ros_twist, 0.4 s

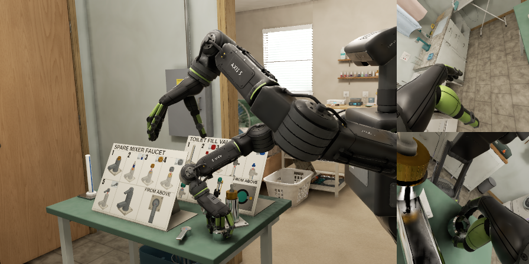R 498 -164 22, 0 0 -100, -90 44 0, 45, tips 15 15 124, 24 75 125, 7 75 125, -10 40 66, -21 39 60. L 568 163 421, 0 0 -100, -100 0 0, 96, tips 15 12 123, 21 -106 124, 4 -106 125, -13 -107 122, -28 -104 102. Base. Camera 425 1043 572, 11 -98 -16, -99 -10 -5

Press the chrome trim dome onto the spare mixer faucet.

right_twist: {linear: {x: -0.002, y: -0.001, z: 0.030}, angular: {x: 0.00, y: 0.00, z: 0.00}}
right_gripper: {position: 0.025}
right_thumb: {thumb_x: 0.013, thumb_y: 0.121, thumb_z: -0.052}
right_index: {index_x: -0.007, index_y: -0.057, index_z: -0.017}
right_middle: {middle_x: -0.003, middle_y: -0.054, middle_z: -0.022}
right_ring: {ring_x: 0.000, ring_y: 0.000, ring_z: -0.012}
right_little: {little_x: 0.002, little_y: 0.001, little_z: -0.011}
left_twist: {linear: {x: 0.000, y: 0.000, z: 0.000}, angular: {x: 0.00, y: 0.00, z: 0.00}}
left_gripper: {position: 0.096}
left_thumb: {thumb_x: 0.000, thumb_y: 0.000, thumb_z: 0.000}
left_index: {index_x: 0.000, index_y: 0.000, index_z: 0.000}
left_middle: {middle_x: 0.000, middle_y: 0.000, middle_z: 0.000}
left_ring: {ring_x: 0.000, ring_y: 0.000, ring_z: 0.000}
left_little: {little_x: 0.000, little_y: 0.000, little_z: 0.000}
cmd_vel: {linear: {x: 0.000, y: 0.000}, angular: {z: 0.000}}
